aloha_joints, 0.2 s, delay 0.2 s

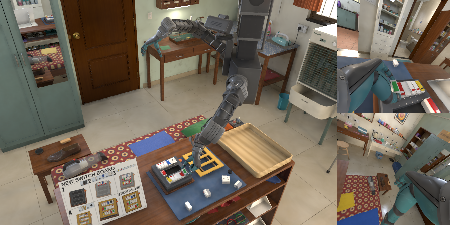R joints 123 8 -90 68 -93 88 -120, 586 39 652, 0 0 -100, 100 0 0, 96, tips 15 -12 123, 21 106 124, 4 106 125, -13 107 122. L joints 63 67 -129 119 -163 101 53, 299 482 95, 66 43 -62, 60 -80 8, 25, tips 14 -18 124, 14 -73 125, 6 -45 63, -10 -43 55. Torso joints 505. Base. Camera 221 1667 1380, 13 -81 -58, -99 -16 0
[1.097, 1.163, -2.256, 2.070, -2.840, 1.763, 0.918, 0.26, 0.014, -0.018, 0.124, 0.014, -0.073, 0.125, 0.006, -0.045, 0.063, -0.010, -0.043, 0.055, 2.148, 0.147, -1.568, 1.195, -1.631, 1.538, -2.093, 1.00, 0.015, -0.012, 0.123, 0.021, 0.106, 0.124, 0.004, 0.106, 0.125, -0.013, 0.107, 0.122, 0.505, 0.000, 0.000, 0.000]

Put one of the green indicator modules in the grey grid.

[1.078, 1.102, -2.247, 2.022, -2.789, 1.809, 0.894, 0.11, 0.016, -0.040, 0.119, 0.017, -0.053, 0.120, 0.007, -0.045, 0.063, -0.010, -0.043, 0.055, 2.148, 0.148, -1.568, 1.195, -1.631, 1.539, -2.094, 1.00, 0.015, -0.012, 0.123, 0.021, 0.106, 0.124, 0.004, 0.106, 0.125, -0.013, 0.107, 0.122, 0.505, 0.000, 0.000, 0.000]
